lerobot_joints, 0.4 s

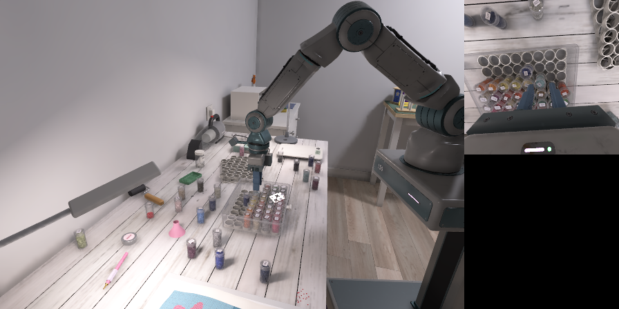R joints -13 49 -23 100 30 37 -15, 583 -37 828, -1 1 -100, -23 -97 -1, 31. Torso joints 542. Base. Camera 629 804 1276, 4 -93 -37, -100 -5 0
{"j1.pos": -12.6, "j2.pos": 49.5, "j3.pos": -23.2, "j4.pos": 99.9, "j5.pos": 30.4, "j6.pos": 37.5, "j7.pos": -14.9, "grip.pos": 28, "t1.pos": 542.0, "forward.pos": 0.0, "left.pos": 0.0, "turn_left.pos": 0.0}

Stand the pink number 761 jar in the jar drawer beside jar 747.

{"j1.pos": -6.7, "j2.pos": 41.7, "j3.pos": -23.2, "j4.pos": 111.0, "j5.pos": 29.1, "j6.pos": 33.7, "j7.pos": -22.9, "grip.pos": 36, "t1.pos": 541.9, "forward.pos": 0.0, "left.pos": 0.0, "turn_left.pos": 0.0}
